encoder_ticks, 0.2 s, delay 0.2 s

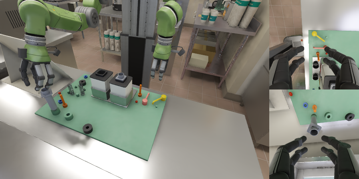R joints 1 13 32 66 141 108 66, 656 -222 1017, 37 -8 -93, 21 98 0, 40, tips 18 -28 147, 18 28 147, -18 28 147, -18 -28 146. L joints 4 -47 83 68 132 132 -60, 390 222 994, 0 0 -100, 99 -13 0, 55, tips 18 36 147, 18 -35 146, -18 -36 146, -18 35 146. Torso joints 848. Base. Camera 965 235 1353, -75 -17 -64, -25 97 4
2054,2201,2409,2794,3652,3280,2803,40,18,-28,147,18,28,147,-18,28,147,-18,-28,146,2097,1512,2994,2827,3547,3546,1369,55,18,36,147,18,-35,146,-18,-36,146,-18,35,146,848,0,0,2048

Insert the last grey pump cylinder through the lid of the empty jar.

2053,2199,2404,2795,3656,3271,2806,41,18,-28,147,18,28,147,-18,28,147,-18,-28,147,2097,1513,2994,2826,3547,3546,1369,55,18,36,147,18,-35,146,-18,-36,146,-18,35,146,847,0,0,2048
